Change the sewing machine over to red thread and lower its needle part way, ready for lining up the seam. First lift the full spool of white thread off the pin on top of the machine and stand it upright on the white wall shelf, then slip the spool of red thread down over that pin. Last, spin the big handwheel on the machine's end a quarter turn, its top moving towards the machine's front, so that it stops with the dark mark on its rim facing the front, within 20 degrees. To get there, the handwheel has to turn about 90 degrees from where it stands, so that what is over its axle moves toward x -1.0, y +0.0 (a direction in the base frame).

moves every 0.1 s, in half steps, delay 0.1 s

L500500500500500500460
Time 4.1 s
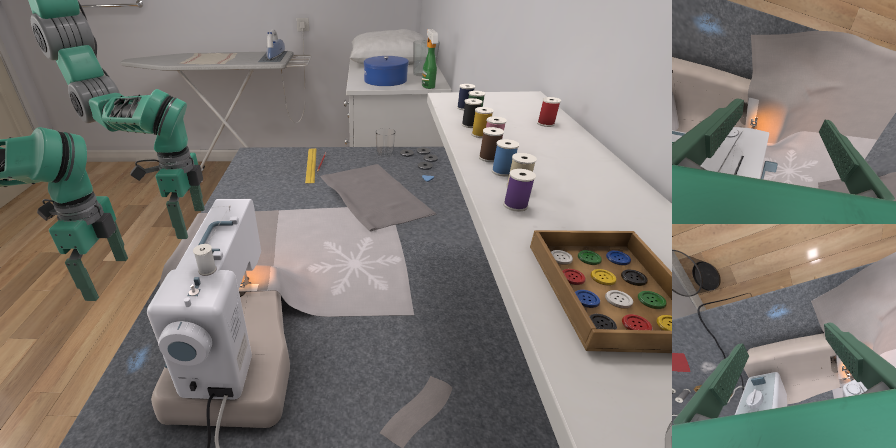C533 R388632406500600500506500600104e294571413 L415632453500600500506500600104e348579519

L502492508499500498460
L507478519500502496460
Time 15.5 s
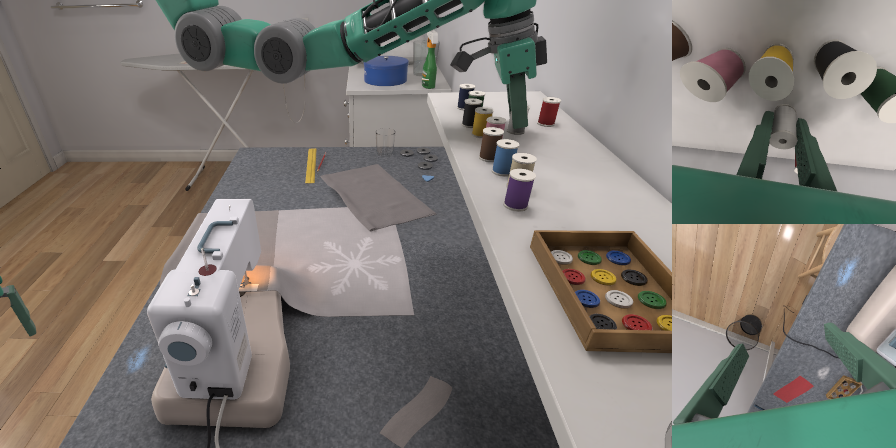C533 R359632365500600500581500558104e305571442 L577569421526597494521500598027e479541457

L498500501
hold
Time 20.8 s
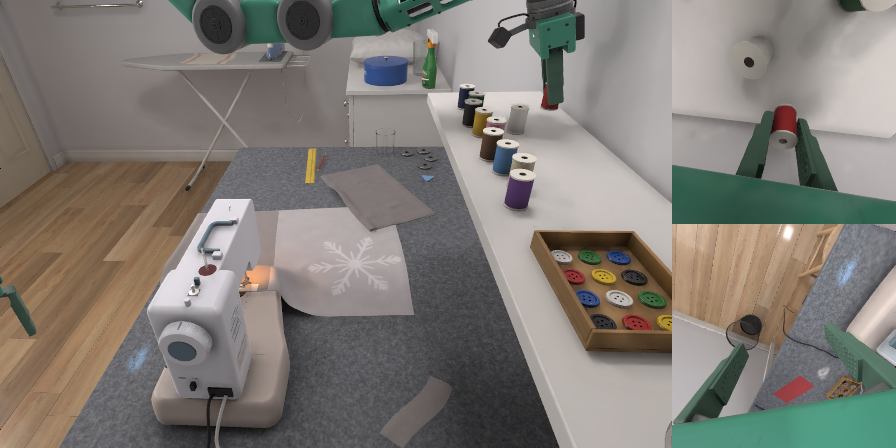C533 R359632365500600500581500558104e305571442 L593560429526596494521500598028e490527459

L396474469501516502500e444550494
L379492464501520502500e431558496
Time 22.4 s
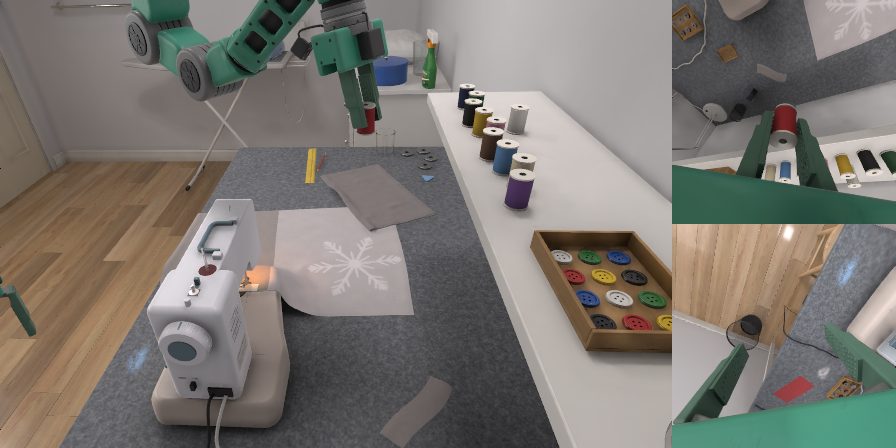C533 R359632365500600500581500558104e305571442 L507564403521596483565499576028e434554469

Re500498500 L387550465499520503500e451532536
L387548465499520503500e456530537
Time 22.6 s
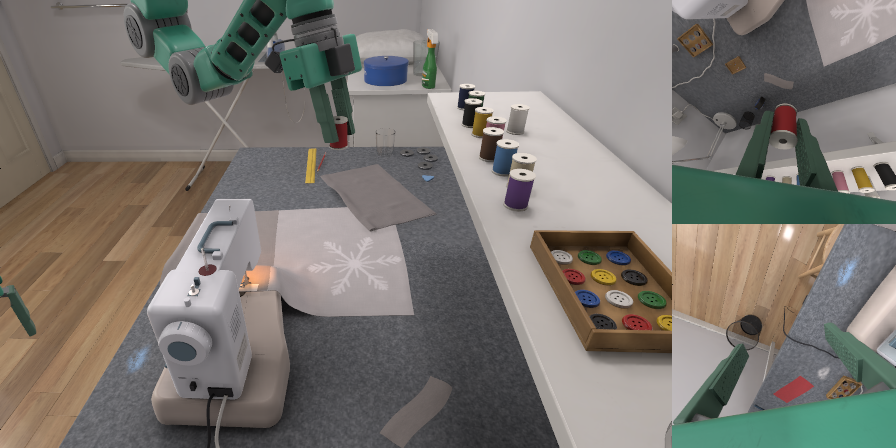C533 R359632365500600500581500558104e305571442 L499567400520596483568499573028e432555470

Re500500500 L385548465499520503500e463528538
L386548467501520502500
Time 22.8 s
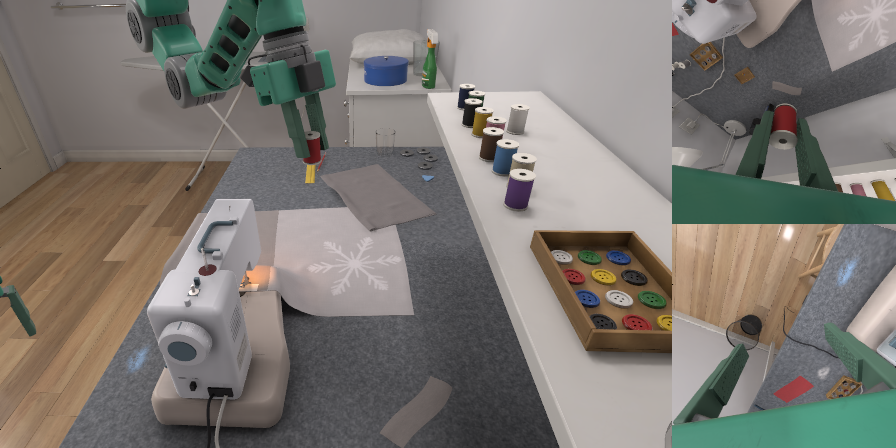C533 R359632365500600500581500558104e305571442 L486572396518596481574500567028e426559476

L386548467500520500500
L387548466500520500500
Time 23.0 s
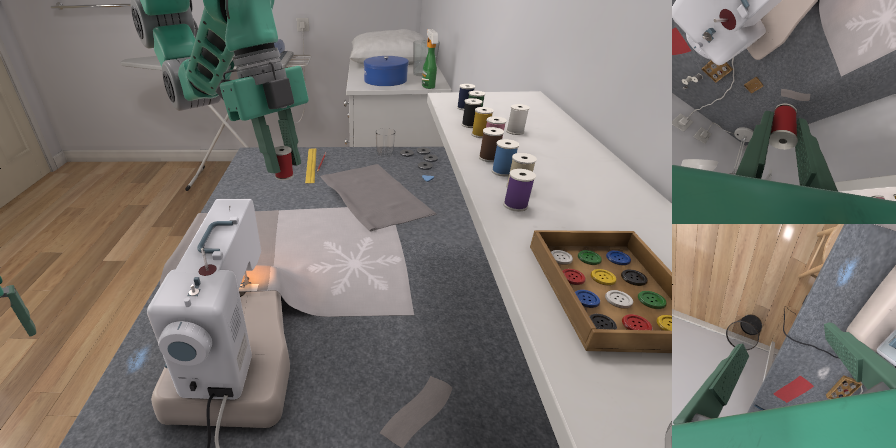C533 R359632365500600500581500558104e305571442 L476577393517597480578500562028e423561479

L387548466501520502500
L388548468499520503500
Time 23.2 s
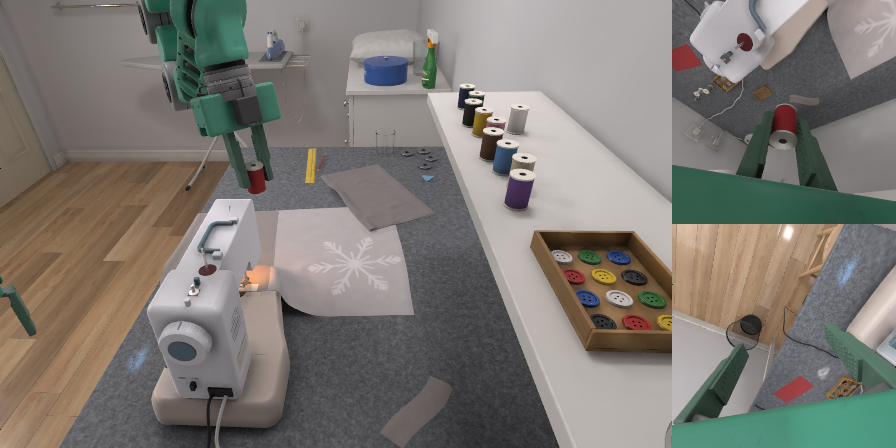C533 R359632365500600500581500558104e305571442 L467580391516596479581499559028e422562481

L401556471499518503500
L423568480498514501500
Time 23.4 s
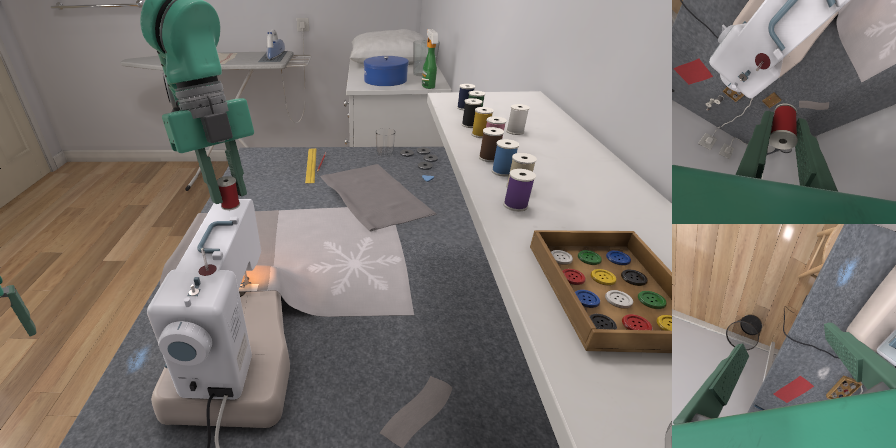C533 R359632365500600500581500558104e305571442 L457585387514597478585499553028e421563483

L453570485500508500500
L477560494500504500500
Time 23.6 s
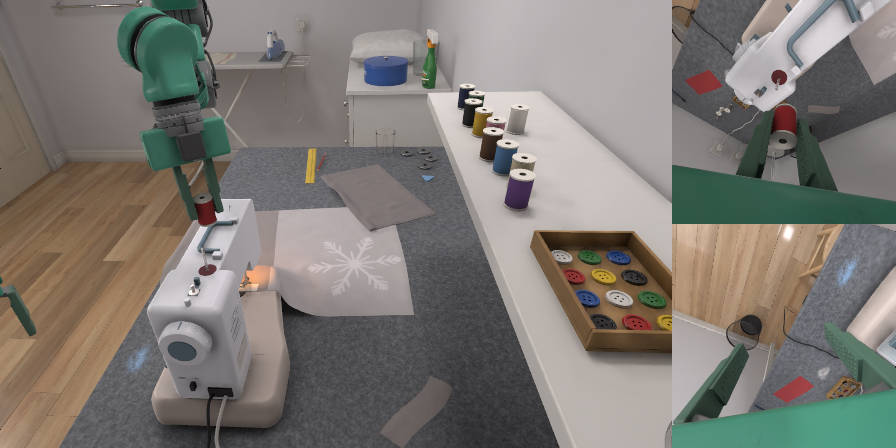C533 R359632365500600500581500558104e305571442 L449591385513597477587500549028e421564485

L492540497
hold
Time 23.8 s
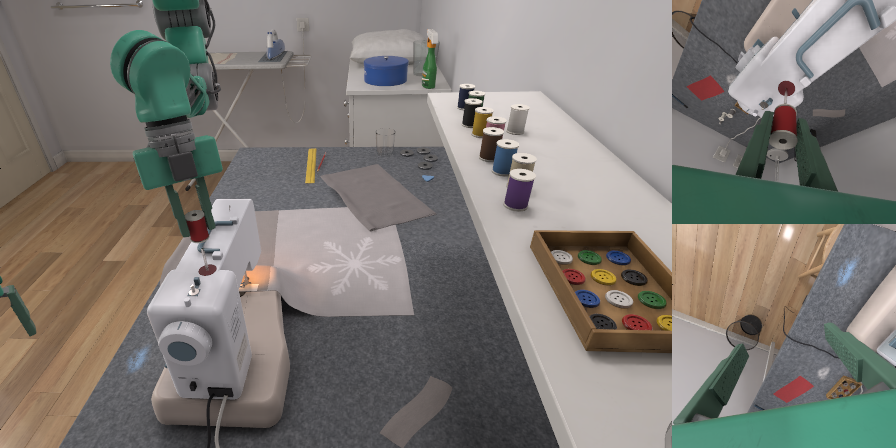C533 R359632365500600500581500558104e305571442 L446597384513597477588500548028e421566487

hold
L500500500
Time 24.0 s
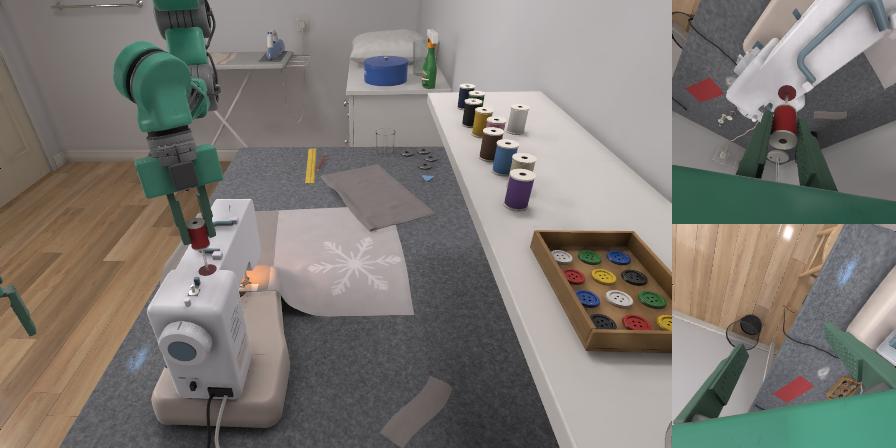C533 R359632365500600500581500558104e305571442 L446599384513597477588500547028e421566488

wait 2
L502502499
L502506499
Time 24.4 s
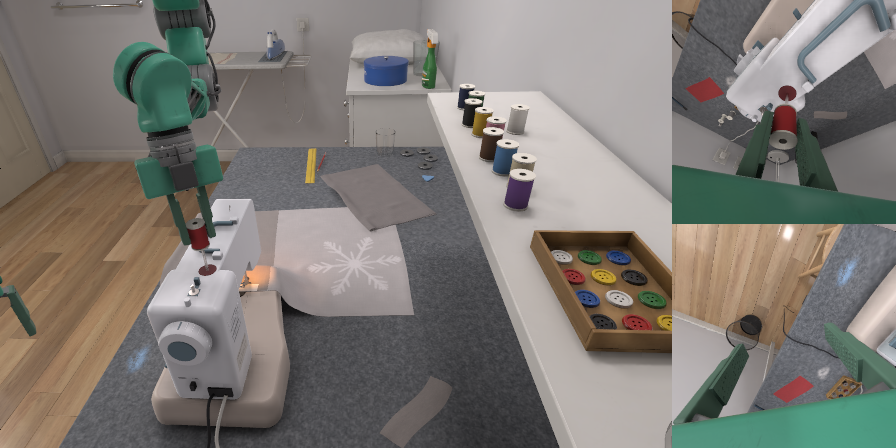C533 R359632365500600500581500558104e305571442 L446599384512597477588500547028e421566488

L502510499
L502512499
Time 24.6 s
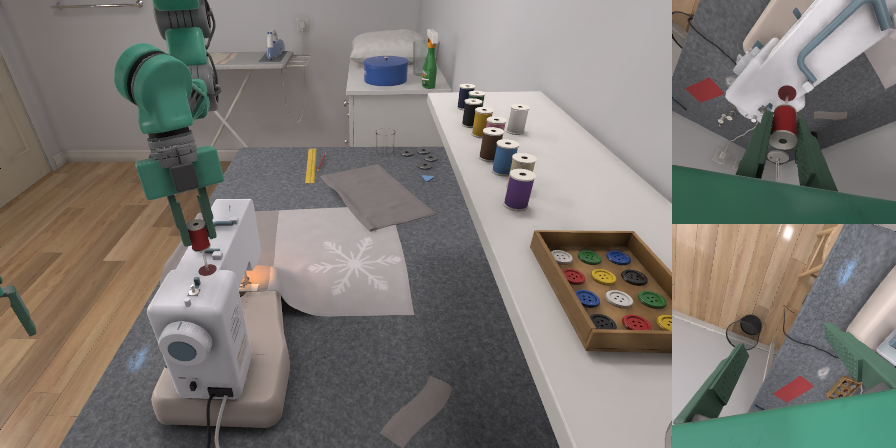C533 R359632365500600500581500558104e305571442 L446600384512597477588500547028e421566488

L502512499
L500512500
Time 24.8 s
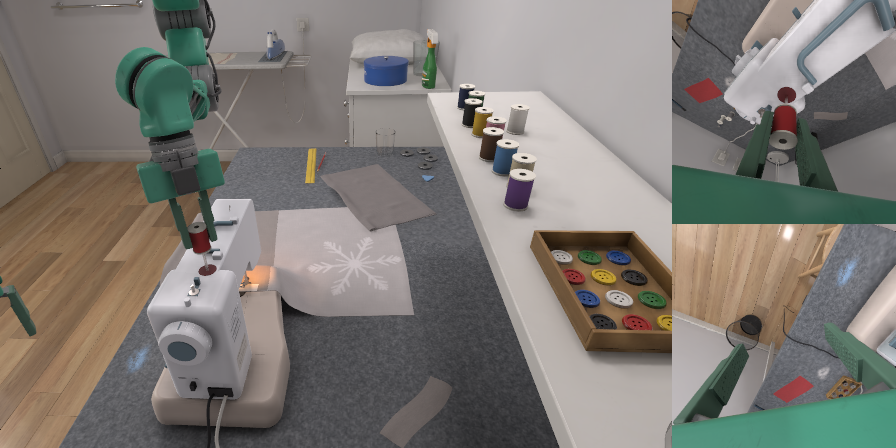C533 R359632365500600500581500558104e305571442 L446602384513597477588500547028e421567488

L500512500
L500512500
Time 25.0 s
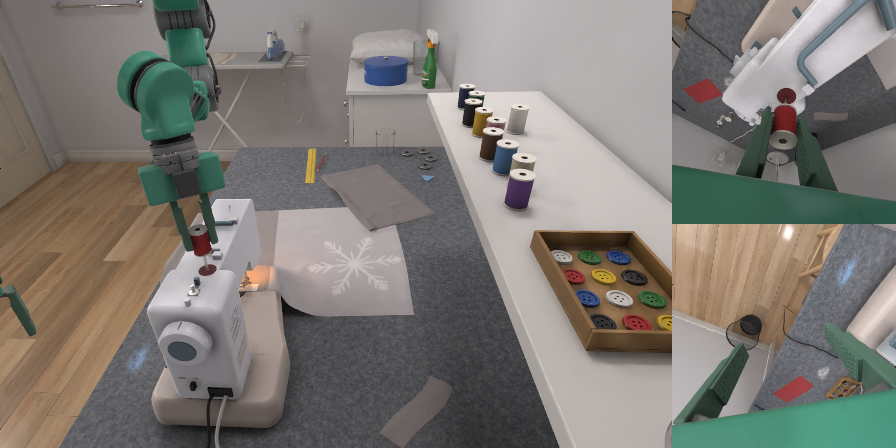C533 R359632365500600500581500558104e305571442 L446603384513597477588500547028e421567488

L500512500
L500512500
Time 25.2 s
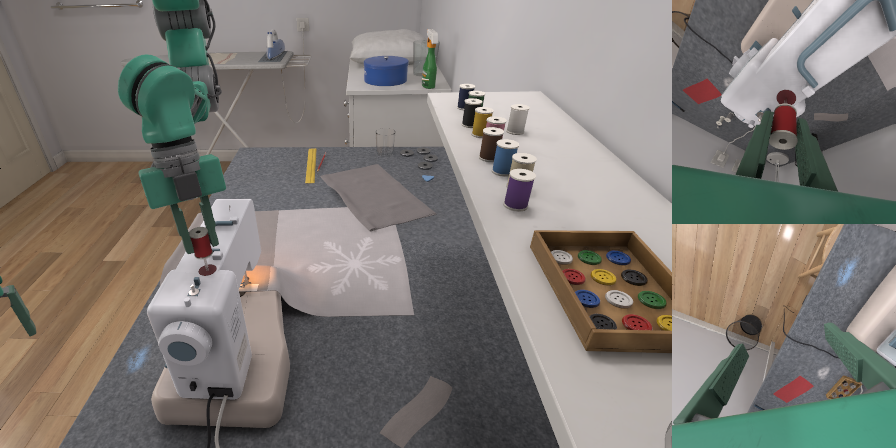C533 R359632365500600500581500558104e305571442 L446604384512597477588500547028e421567488

L500514500
L500514500
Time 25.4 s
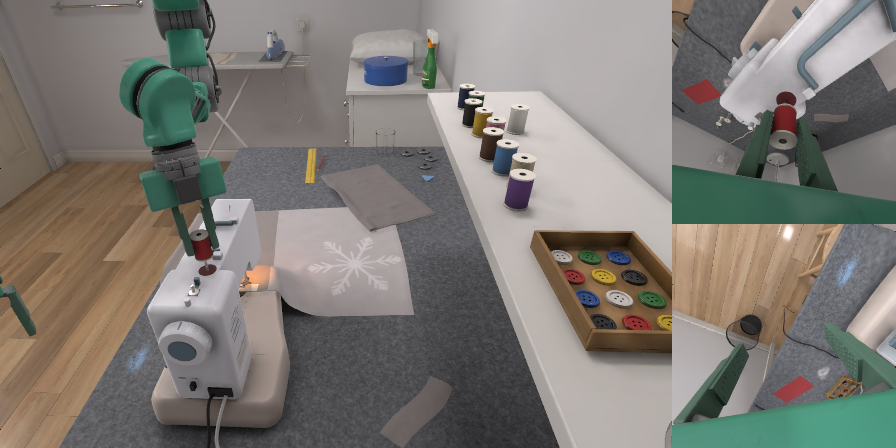C533 R359632365500600500581500558104e305571442 L446605384512597477588500547028e421567489

L500512500
L500512500
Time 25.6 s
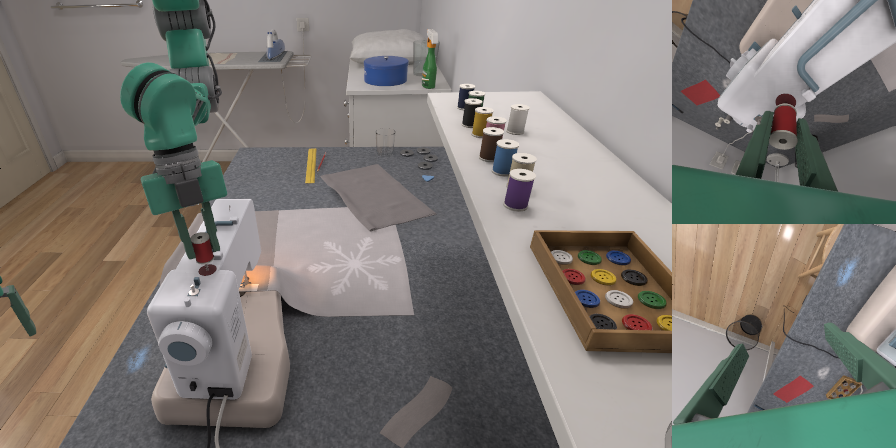C533 R359632365500600500581500558104e305571442 L446606384513597477588500547028e421567489

L500512500
L500514500
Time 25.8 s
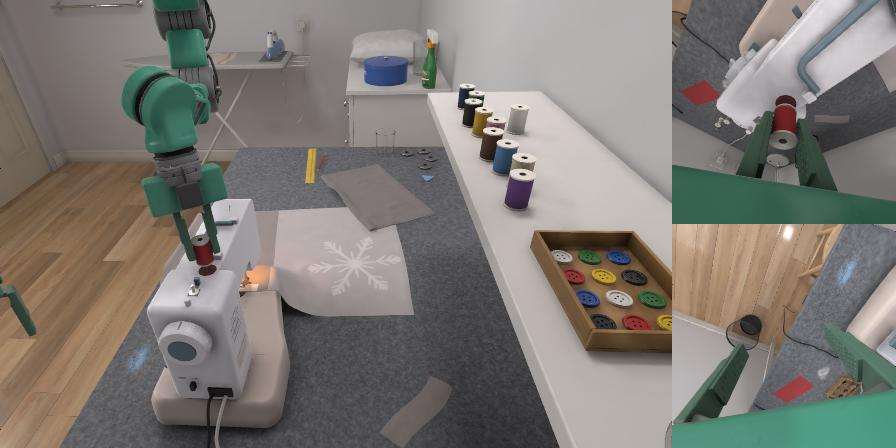C533 R359632365500600500581500558104e305571442 L446607384512597477588500547028e421568489

L500514500
L500514500
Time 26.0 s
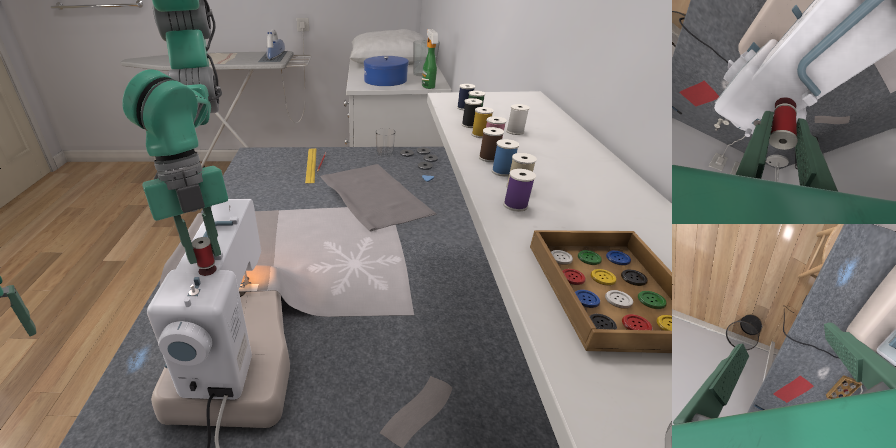C533 R359632365500600500581500558104e305571442 L446609384512597477588500547028e421568490

L500512500
L500512500
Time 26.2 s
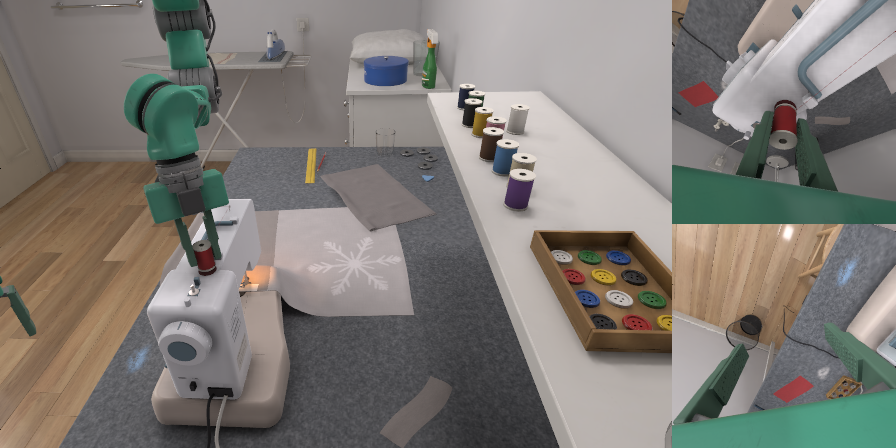C533 R359632365500600500581500558104e305571442 L446610384513597477588500547028e421568490

L500512500
L500510500
